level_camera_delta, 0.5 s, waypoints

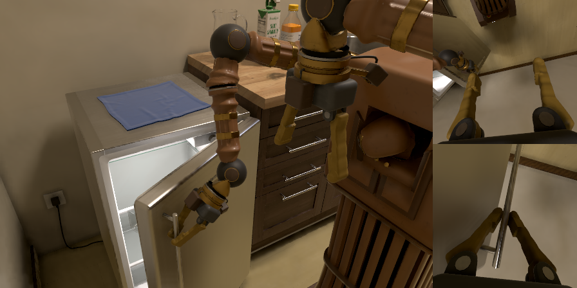R -99 601 565, -64 70 -31, 44 0 -90, 11. L 136 261 410, 0 100 0, 49 0 -87, 100. Camera 1343, 0 51 86, 100 0 0

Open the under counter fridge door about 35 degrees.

R569500471500482500489 L501500500500500500500
